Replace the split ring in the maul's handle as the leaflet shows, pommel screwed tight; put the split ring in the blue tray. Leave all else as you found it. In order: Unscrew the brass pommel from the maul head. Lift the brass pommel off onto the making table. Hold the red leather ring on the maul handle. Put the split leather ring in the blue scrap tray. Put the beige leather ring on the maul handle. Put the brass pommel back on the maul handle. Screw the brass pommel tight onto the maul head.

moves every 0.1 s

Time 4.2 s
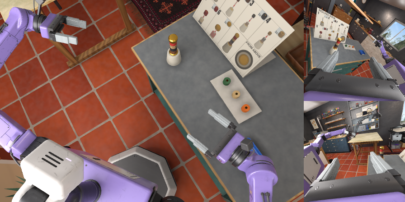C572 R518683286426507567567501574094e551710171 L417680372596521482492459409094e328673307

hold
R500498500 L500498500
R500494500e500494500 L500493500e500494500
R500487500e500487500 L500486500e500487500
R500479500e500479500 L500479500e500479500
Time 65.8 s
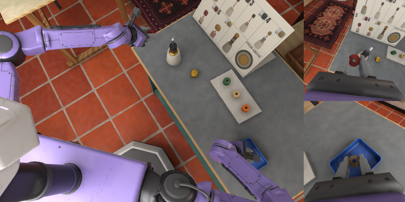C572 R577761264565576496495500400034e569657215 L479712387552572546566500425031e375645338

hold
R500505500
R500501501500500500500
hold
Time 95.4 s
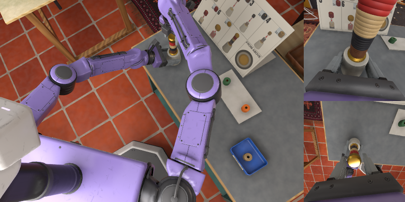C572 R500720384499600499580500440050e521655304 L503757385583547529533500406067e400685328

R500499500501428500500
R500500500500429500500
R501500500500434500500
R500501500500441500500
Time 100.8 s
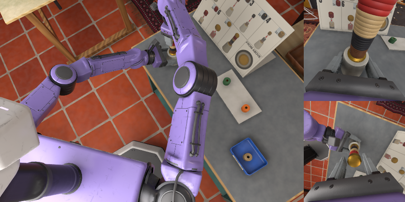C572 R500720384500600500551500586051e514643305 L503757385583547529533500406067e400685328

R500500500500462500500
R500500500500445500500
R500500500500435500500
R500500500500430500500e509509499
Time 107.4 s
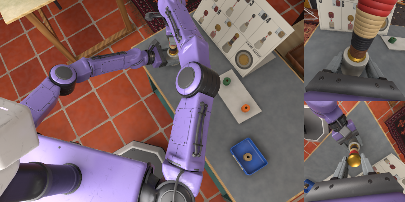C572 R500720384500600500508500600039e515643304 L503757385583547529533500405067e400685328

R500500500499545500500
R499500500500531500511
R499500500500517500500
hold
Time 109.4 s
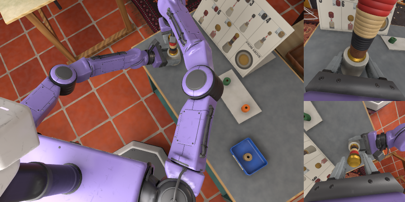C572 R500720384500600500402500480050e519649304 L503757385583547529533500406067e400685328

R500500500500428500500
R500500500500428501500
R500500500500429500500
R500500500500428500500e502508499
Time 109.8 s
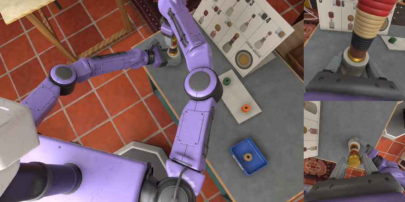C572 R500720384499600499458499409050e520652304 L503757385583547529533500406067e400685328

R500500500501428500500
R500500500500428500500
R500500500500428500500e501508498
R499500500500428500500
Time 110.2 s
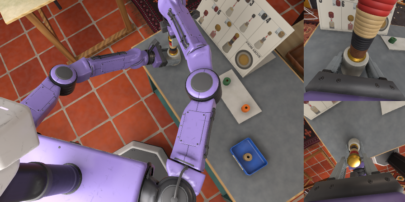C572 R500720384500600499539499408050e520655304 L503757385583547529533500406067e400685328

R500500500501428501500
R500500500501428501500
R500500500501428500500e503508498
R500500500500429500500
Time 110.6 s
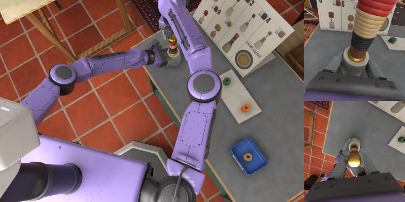C572 R500720384499600499594500467050e521657303 L503757385583547529533500406067e400686328

R500500500500434500500
R501501500500442500500
R500500500500455500500
R500500500500469500500
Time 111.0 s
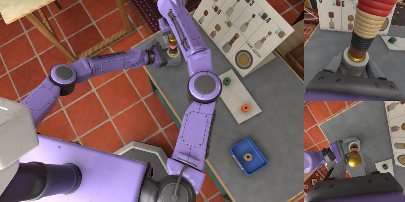C572 R500720384500600499593500536050e521659303 L503757385583547529533500406067e400685328

R500500500500483500500
hold
hold
R500500500500500500460
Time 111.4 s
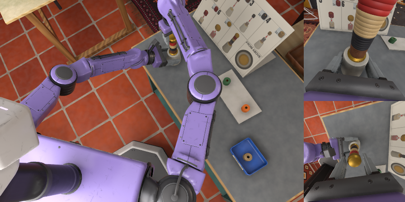C572 R500720384500600499587500549050e521659303 L503757385583547529533500406067e400685328

R500500500500500500460
R500500500500500500461
hold
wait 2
R500500500500519500500e500502500
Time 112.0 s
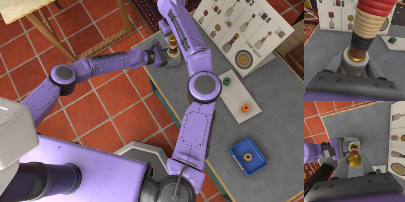C572 R500720384500600499587500550039e521659303 L503757385583547529533500406067e400685328

R499500500500538500500
R499500500500557500500
R500500500500566500500
R500500500500570500500e500495501
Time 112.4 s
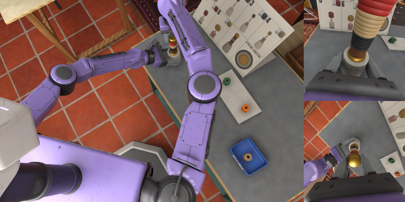C572 R500720384500600499600500508039e521658304 L503757385583547529533500406067e400685328

R500500500500572500500
R500500500500572500500
R500500500500572500500e500494501
R500500500499572500500
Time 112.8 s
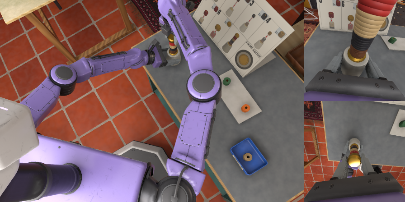C572 R500720384499600500566500425039e521656304 L503757385583547529533500406067e401685328

R500500500499572500500
R500500500499572500500e498494500
R500500499499572500500
R500500499499572500500
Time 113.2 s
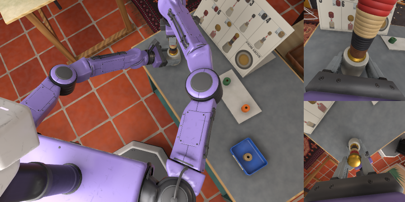C572 R500720384499600500489500401039e521653304 L503757385583547529533500406067e400685328

R500500499499572500500e498494501
R500500499499572500500
R500500499499572500500
R500500499499572500500
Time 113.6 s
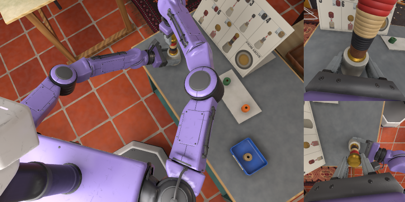C572 R500720384500600501419500441039e520651304 L503757385583547529533500405067e400685328

R500500499499572501500e496494502
R500500499499572501500
R500500499499572501500
R500500499499572501500
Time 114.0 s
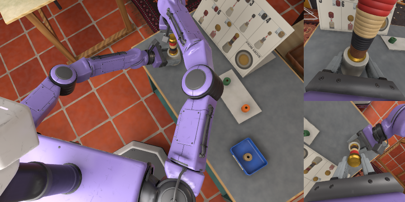C572 R500720384500600501402500520039e519648304 L503757385583547529533500405067e400685328

R499500499499573500500e494494500
R500500499500573500500
R500500499500572500500
R500500499500572500500
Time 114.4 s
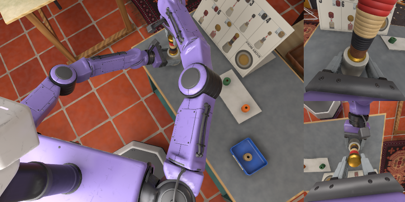C572 R500720384500600500450500587039e517645304 L503757385584547529533500405067e400686328

R499500500499571500500e492495500
R500500500499566500500
R500500500499559500500
R499500499500545500500
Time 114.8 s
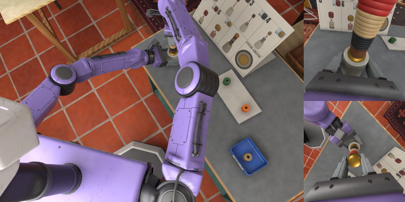C572 R500720384500600500525500597039e515644304 L503757385583547529533500405067e401685328

R499500499500531500511
R499500500500516500500
R500500500499507500500
hold
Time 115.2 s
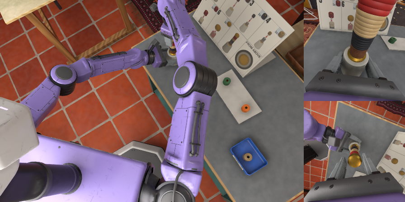C572 R500721384500600500550500586050e514643305 L503757385583547529533500406067e400685328

R501500500500497500500
R500500500500481500500
R500500500500463500500e506504498
R500500500500445500500
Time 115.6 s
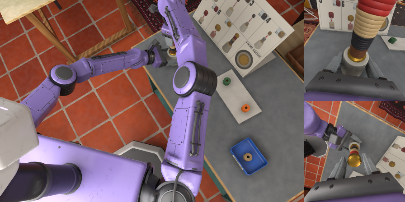C572 R500720384500600500535500594050e514643305 L503757385583547529533500406067e401685328

R500500500500435500500
R500500500500430500500e508507498
R500500500500429500500
R500500499500428500500
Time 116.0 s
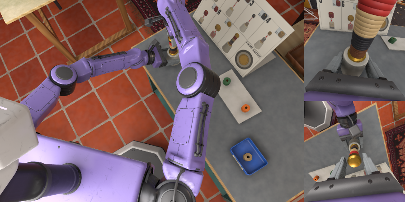C572 R500720384500600500460500592050e516646304 L503757385583547529533500406067e401685328

R500500500500428500500
R500500500500428501500e507509498
R500500500500428501500
R501500500500428501500
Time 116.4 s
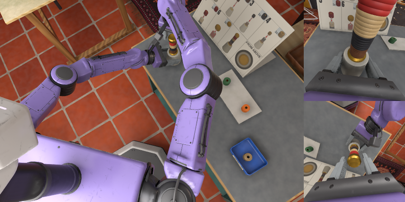C572 R500720384499600500405500532050e518648304 L503757385583547529533500406067e401685327

R501500500501428500500e505508500
R500500500501428500500
R499500500501428500500
R499500500500428500500e502509499
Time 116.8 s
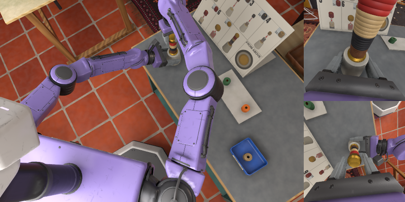C572 R500720384499600500408499460050e520650304 L503757385583547529533500406067e400685328

R500500500500428500500
R500500500500428500500
R500500500501428500500e503508499 Le500500499
R500500499501428500500
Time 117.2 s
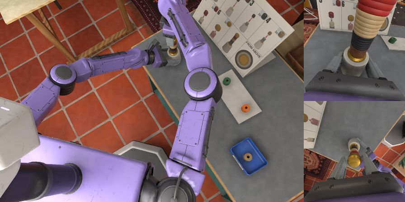C572 R500720384499600500478499403050e520653304 L503757385583547529533500406067e400686328

R500500499501428500500
R500500500500428500500
R500501500500428500500e499509500
R500500500500428500500
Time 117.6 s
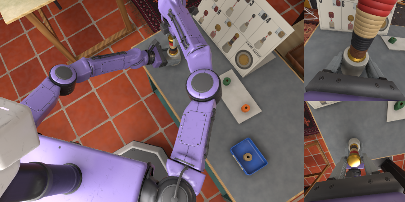C572 R500720384499600499548500413050e521655304 L503757385583547529533500406067e400686328

R500500500501428500500
R500500500501428500500e502507499
R500500500501429500500
R500500500500434500500
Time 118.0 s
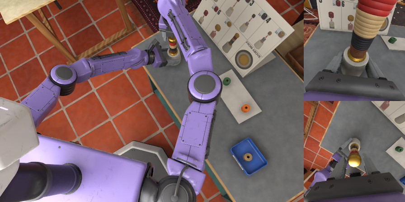C572 R500721384500600500599500487050e521658303 L503757385583547529533500406067e401685328

R500500500500442500500
R500500500500456500500e500505500
R500500500500469500500
R500500500500483500500
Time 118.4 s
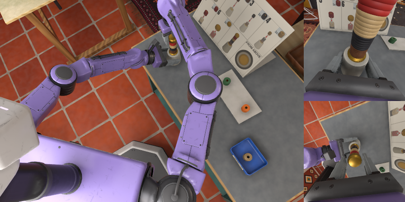C572 R500721384500600500590500543050e521659303 L503757385583547529533500406067e400686328

hold
hold
R500500500500500500460
R500500500500500500460
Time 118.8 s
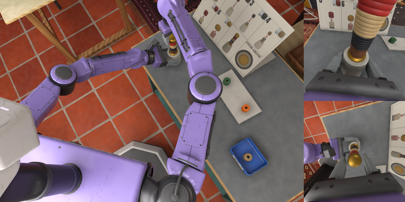C572 R500720384500600500587500549040e521660303 L503757385583547529533500406067e400686328

R500500500500500500461
hold
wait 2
R500500500500517500500
R500500500500535500500
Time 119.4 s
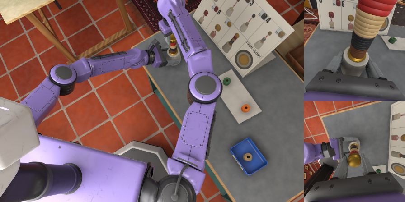C572 R500720384500600499588500547040e521659303 L503757385583547529533500406067e400686328

R500500500500553500500e500497500
R500500500500561500500
R500500500500564500500
R500500500500566500500
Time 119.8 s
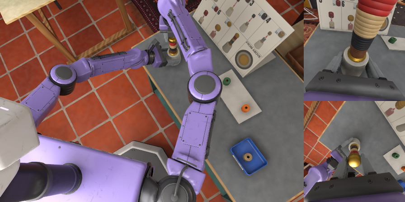C572 R500721384500600500599500484040e521658303 L503757385583547529533500406067e400685328

R500500500500566500500e500496501
R500500500500567500500
R500500500499566500500
R500500500499566500500
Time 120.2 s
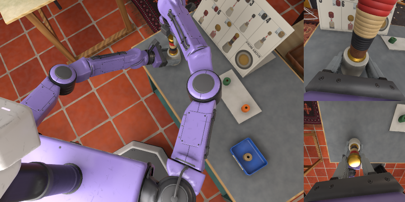C572 R500721384499600500560500420040e521656304 L503757385583547529533500406067e400686328

R500500500499566500500e499494501
R500500500499567500500
R500500500499567500500
R500500499499566500500e499495500
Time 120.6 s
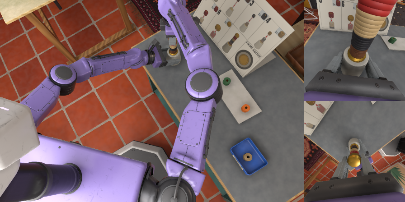C572 R500721384499600500487500401040e521654304 L503757385583547529533500405067e400686328

R500500499499561500500
R500500499499554500500
R500500499499542500500
R500500499499530500500
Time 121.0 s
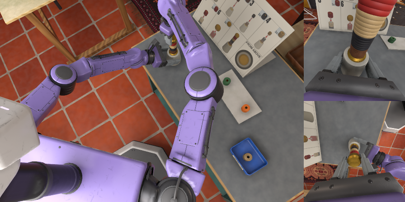C572 R500721384499600500435500424040e520652304 L503757385584547528532500405067e400685328

R500500500500517500500
hold
hold
hold
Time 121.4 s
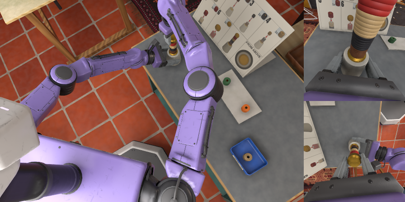C572 R500721384500600500421500439039e520651304 L503757385584547528532500405067e400685328

R500500500500509500500
R500500499500518500500
R500500500500525500500
R500500500499526501500
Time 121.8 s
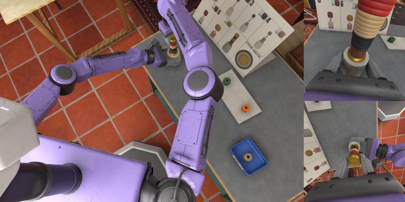C572 R500721384500600500413500450038e520650304 L503757385584547527531500405067e400685328

R500500500500520501500
R500500500500512500500
R500500500500506500500
hold
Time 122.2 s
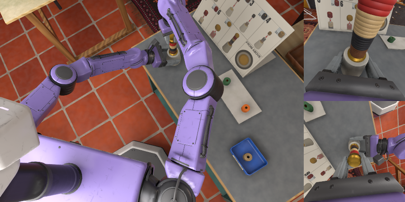C572 R500721384499600500406500465039e519650304 L503757385584547527531500405067e400685328

hold
hold
R500500500500502500515 L501500501500498500527
hold
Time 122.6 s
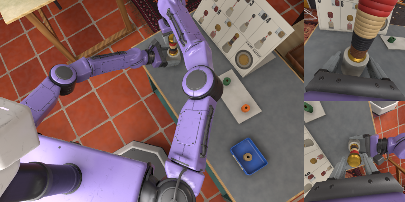C572 R500721384499600500406500465051e519650304 L503757385584547527531500405078e400685328

hold
L500500500
hold
hold
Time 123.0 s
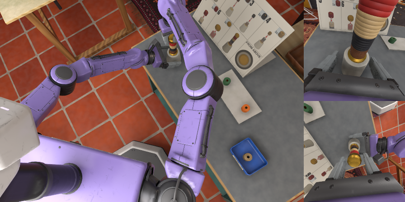C572 R500721384500600500406500467054e519650304 L503757385584547529533500405094e400686328

R500495500e502500499 L497498499
R500489499500500500504e504498499 L492496497
R500479499 L484491495
R499470497500500500533 L477487492
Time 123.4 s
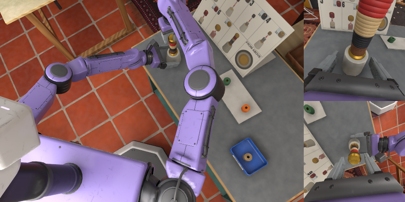C572 R500718384499600500406500467058e520649304 L501756385583547529533500406094e396685330

R496460491 L472482489
R493456484499500501506 L469479486
R492455480 L469473482
R493460480499500500500 L470468477
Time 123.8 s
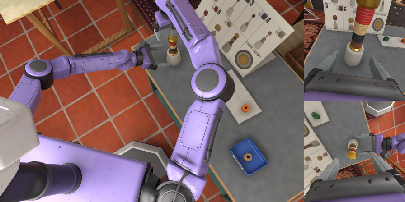C572 R498702379499600500406499467094e524640301 L490748380583547529533500406094e380682333

R494469484e511481490 L473467476
R496479489 L477471478
R497489494 L483479484
R499496498 L490486490
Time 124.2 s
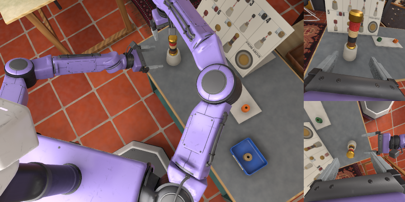C572 R496695376500600500406500467094e527634298 L482739373583547529533500406094e365678333

L495493494
hold
hold
hold
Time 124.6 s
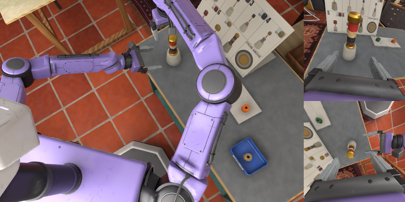C572 R496695376499600500406499467094e527634298 L481738372583547529533500406094e363677333

hold
hold
hold
hold
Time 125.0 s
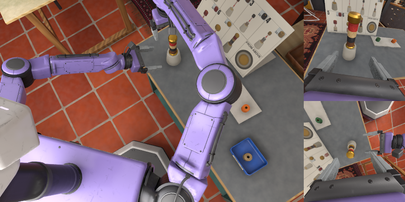C572 R496695376499600500406499467094e527634298 L481738372583547529533500406094e363677333

hold
hold
hold
hold
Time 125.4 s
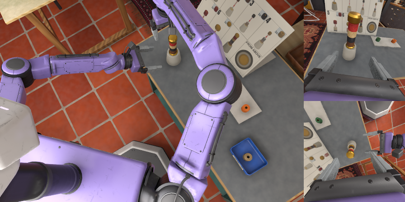C572 R496695376499600500406499467094e527634298 L481738372583547529533500406094e363677333

done
